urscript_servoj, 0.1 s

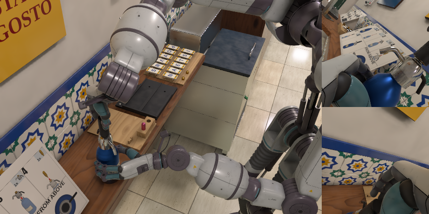R joints 112 2 -111 72 86 -104 135, 743 77 303, 0 -2 -100, 33 -94 2, 38, tips 21 28 153, 33 87 155, 9 86 154. L joints 14 12 -21 104 -27 -33 122, 743 78 110, 75 -63 -20, -64 -77 -1, 69, tips 22 -12 153, 30 -101 154, 6 -102 154. Torso joints 569. Base. Camera 700 829 1021, -14 -73 -67, -99 16 3
servoj([1.9629, 0.0293, -1.9460, 1.2514, 1.4970, -1.8096, 2.3492]) # right
rq_move(174) # right
set_thumb([0.021, 0.028, 0.153]) # right
set_index([0.033, 0.087, 0.155]) # right
set_middle([0.009, 0.086, 0.154]) # right
servoj([0.2512, 0.2025, -0.3620, 1.8183, -0.4730, -0.5825, 2.1327]) # left
rq_move(108) # left
set_thumb([0.022, -0.012, 0.153]) # left
set_index([0.030, -0.101, 0.154]) # left
set_middle([0.006, -0.102, 0.154]) # left
set_torso([0.569])
set_base([0.000, 0.000, 0.0000])

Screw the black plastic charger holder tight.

servoj([1.9918, 0.1505, -1.9352, 1.4692, 1.3182, -1.5867, 2.0221]) # right
rq_move(175) # right
set_thumb([0.021, 0.029, 0.153]) # right
set_middle([0.009, 0.087, 0.154]) # right
servoj([0.2527, 0.2022, -0.3619, 1.8165, -0.4722, -0.5831, 2.1327]) # left
rq_move(139) # left
set_thumb([0.023, -0.038, 0.151]) # left
set_index([0.030, -0.085, 0.152]) # left
set_middle([0.006, -0.093, 0.152]) # left
set_base([0.000, 0.000, 0.0003])
